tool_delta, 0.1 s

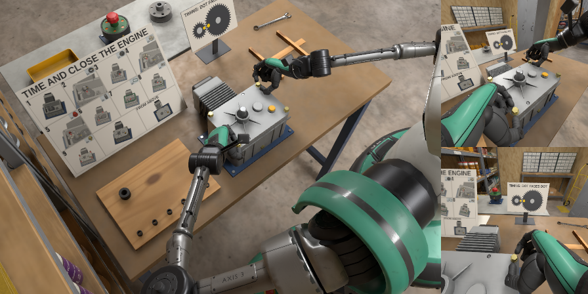R 120 926 753, -52 82 -24, -41 1 91, 11, tips 18 29 106, 17 65 107, 6 44 74, -10 40 64, -21 39 58. L 56 926 539, 54 82 17, 30 0 -95, 11, tips 17 -29 106, 18 -66 107, 7 -44 74, -10 -41 65, -22 -39 59. Base. Camera 1926, 0 87 50, 100 0 0

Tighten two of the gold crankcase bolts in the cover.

R499500500510500486501t500499500i500500500m500500501r500500502l500500501 L499502502511501483500t500500500i500500501m500500500r500501501l500500501
